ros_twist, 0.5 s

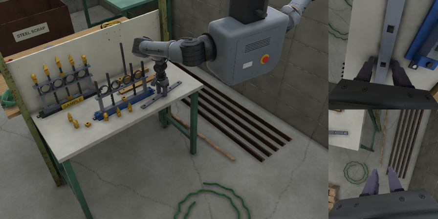R 460 -347 375, 22 14 -97, 54 -84 0, 27. L 497 199 13, 0 0 -100, 95 32 0, 48. Base. Camera -948 843 1260, 68 -31 -66, -45 -89 -5

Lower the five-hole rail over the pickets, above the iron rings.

right_twist: {linear: {x: 0.000, y: 0.000, z: 0.000}, angular: {x: 0.00, y: 0.00, z: 0.00}}
right_gripper: {position: 0.027}
left_twist: {linear: {x: -0.001, y: 0.000, z: 0.000}, angular: {x: -0.01, y: 0.00, z: 0.00}}
left_gripper: {position: 0.000}
cmd_vel: {linear: {x: 0.000, y: 0.000}, angular: {z: 0.000}}
